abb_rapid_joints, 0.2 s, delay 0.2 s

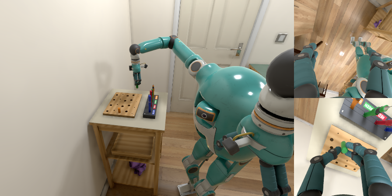R joints 58 108 -41 106 -73 87 104, 387 -469 1007, 0 0 -100, -10 99 0, 8, tips 0 -12 146, 12 14 147, -12 11 147. L joints 28 127 15 106 -47 103 -60, 318 371 1203, 0 0 -100, 0 -100 0, 126, tips 0 75 145, 12 -74 147, -12 -74 147. Torso joints 456. Base. Camera 562 499 1525, -21 -81 -55, -97 26 -1
T_ROB_R: MoveAbsJ [57.9,107.8,-41.0,106.5,-73.3,86.5,104.3], vmax, fine, tool0;
T_ROB_R: g_MoveTo 7.7;
T_ROB_R: Set_thumb [0.0,-12.2,145.5];
T_ROB_R: Set_index [11.5,14.5,146.8];
T_ROB_R: Set_middle [-11.5,10.9,147.1];
T_ROB_L: MoveAbsJ [28.1,126.7,14.6,106.0,-46.5,102.9,-59.8], vmax, fine, tool0;
T_ROB_L: g_MoveTo 126.1;
T_ROB_L: Set_thumb [0.0,75.1,145.4];
T_ROB_L: Set_index [11.5,-74.0,146.6];
T_ROB_L: Set_middle [-11.5,-74.0,146.6];
Set_torso [456.1];
Set_base [0.0,0.0,0.0];

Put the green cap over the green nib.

T_ROB_R: MoveAbsJ [60.2,119.2,-37.4,121.9,-63.1,85.3,112.4], vmax, fine, tool0;
T_ROB_R: g_MoveTo 0.0;
T_ROB_R: Set_thumb [0.0,-10.1,144.7];
T_ROB_R: Set_index [11.5,13.0,146.1];
T_ROB_R: Set_middle [-11.5,9.2,146.3];
Set_base [-0.1,-0.1,0.0];
